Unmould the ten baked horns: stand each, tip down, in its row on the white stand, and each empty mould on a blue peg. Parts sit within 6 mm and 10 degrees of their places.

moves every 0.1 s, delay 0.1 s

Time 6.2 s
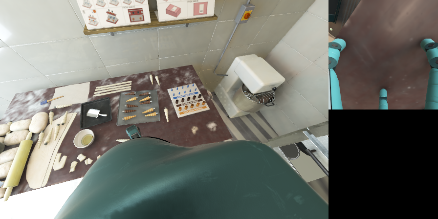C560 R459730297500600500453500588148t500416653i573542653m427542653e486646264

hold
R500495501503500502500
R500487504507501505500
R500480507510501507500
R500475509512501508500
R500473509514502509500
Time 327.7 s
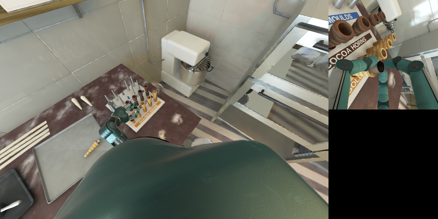C560 R456653346555538575581454464017t500479651i508505647m483510652e486647257

R500490500
R500478500
R499463500
R499453500
R499448500
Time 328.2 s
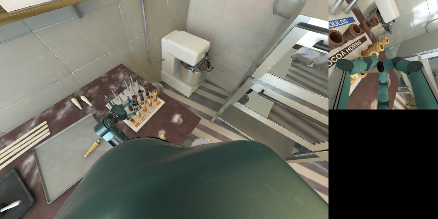C560 R455639346555538575581454464016t500479652i508505648m483510652e480645261

R498449500
R491459497498496500500
R482474494496492500500
R469492490495488500500
R459506486493485500500
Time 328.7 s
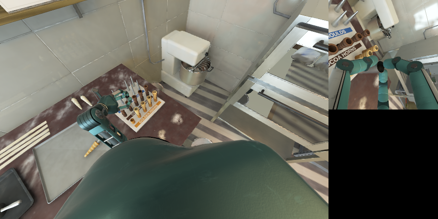C560 R450621345548541578584453473016t500479652i508505648m483510652e470641269

R455515483493484501500
R454518483493485501500
R454520483493486501500
R454520483493486501500
R455520482493486501500
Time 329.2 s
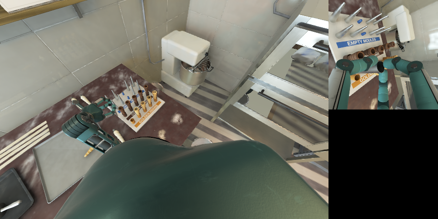C560 R425630336525551582588452503016t500479652i508505648m483510652e465640267

R455520482493486501500
R455521482493486501500
R456520482493486501500
R456520481493486501500
R455521481493486501500
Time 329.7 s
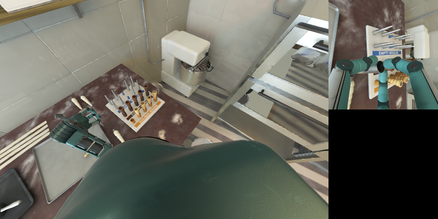C560 R400641326505562579584455531016t500479652i508505648m483510652e460638265

R455521482493485501500
R456521482493485502500
R456522483492485502500
R458523486492485501500
R464522494492486501500
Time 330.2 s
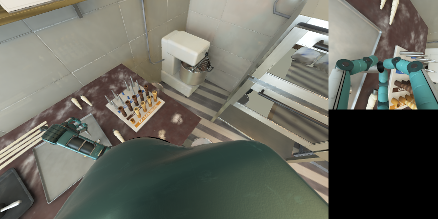C560 R375653316484571568573462557016t500479652i508505648m483510652e454634265

R472520502493488501500
R482518512494493500500
R488517518494497499500
R491518522494499498500
R491522522494499498500
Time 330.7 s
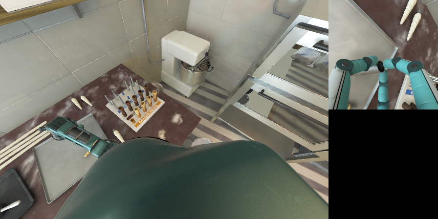C560 R363664320476579556564469571016t500479652i508505648m483510652e447628271

R491525520493500498500
R492527518493500497500
R494526514494500497500
R497525510494500498500
R498521505495499499500
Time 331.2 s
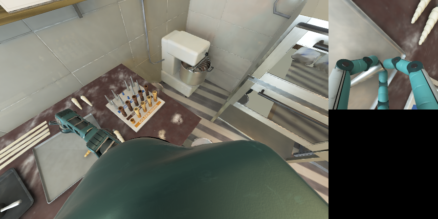C560 R359678329480586547562474574016t500480652i508505648m483510651e439616281

R500515503497500499500t500506498m507496497
R501508501498500499500t500502499m502499499
Rt500499500m499500500
Rt500499500i501501500m499501500
Rt500498500i502501500m499501500
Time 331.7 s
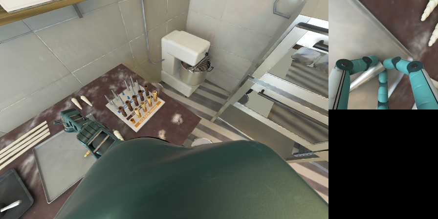C560 R359683330481588543562477575019t500478652i508505648m482511652e434607286

Rt500498500i503502501m498501500
Rt500495500i507504502m496502500
Rt500496500i510506503
Rt500498500i510506503m497502500
Ri508505502
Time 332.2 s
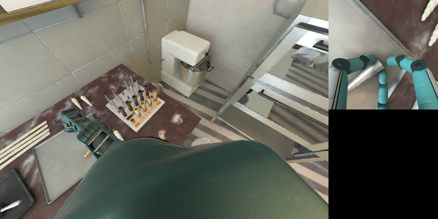C560 R359683330481588543562477575031t500473652i517510650m478513652e434607286

Ri505503502
hold
Rm499500501
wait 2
R501498495501500500500i498499499m501499499
R502497490503500501500t500504499i494497498m506497498
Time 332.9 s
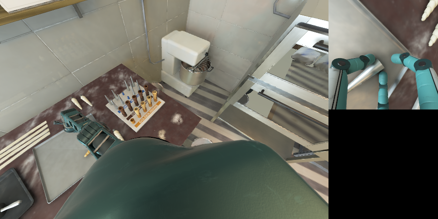C560 R359683330481588543562477575037t500473652i523513653m476514653e434607286

R504498487508500503500t500506498i491495496m509495496
R506498487513500506500t500500501i500500501m500500501
R506500487515500507500t500499501i501500501m499500501
R505500488517500507500t500503499i497498499m503498499
R504500489517500507500t500500501i502501501m499501501
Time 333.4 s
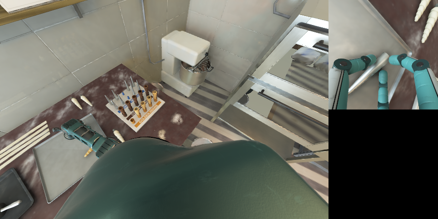C560 R361682324474577559564468570029t500476652i519511652m480511652e445625274

R504501489517499507500t500499501
R504502490516499507500
R504503491515500507500
R502504493510500505500
R501506496505499502500t500503500i498499500m503499500
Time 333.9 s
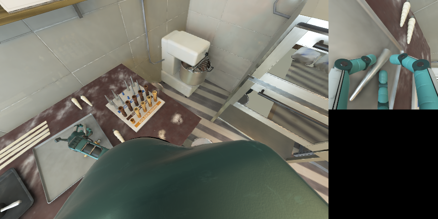C560 R363682319466553577568457559031t500476653i520512652m479512653e456636263

R500505499502500501500t500505500i496498500m504497500
R500504500t500505500i496498500m505497500
R500503500t500505500i496497500m505497500
Rt500501500i499499500m501499500
Rt500504499i495497498m505497498
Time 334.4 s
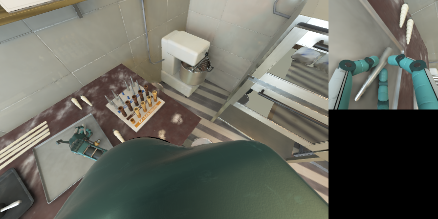C560 R363684318465550579569457558019t500482653i516509653m485509653e457637262

Rt500503498m505497497
Rt500504498i495497498
Rt500503499i498499499m504498498
Rt500503499
Rt500504498i499499499m505497497
R500500501t500505498i498499499m506496497
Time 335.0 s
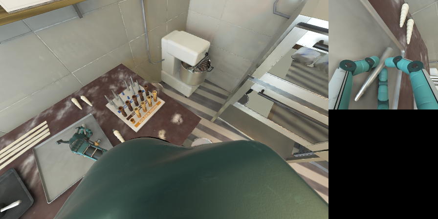C560 R363684318465551579569457558014t500483652i511506650m486508652e457637262

R500491501t500503499i501500500m504498498
R500482502502499499500t500502499m502498499
R499479504506496497500i502501501
R499481507509493495500
R499484511512491494500
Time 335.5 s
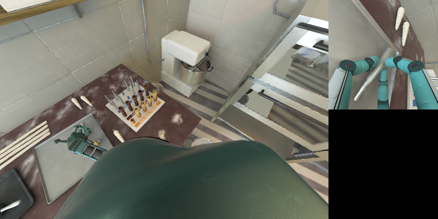C560 R363678319464549580566453559015t500483652i511506650m485508652e458637262

R499486513514490493500
R499488514514490493500
R499488515514491493500
R499489516514491492500
R499490517514490492500
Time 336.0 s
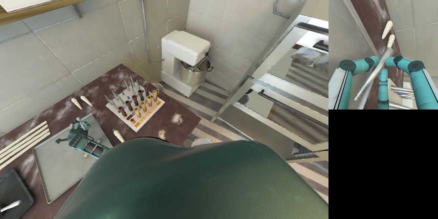C560 R362670326455534583549432555015t500483652i512507651m485508652e458637263

R500492517513490492500
R501492518513491492500
R501491518514491492500
R501491518514491491500
R501491518513491491500
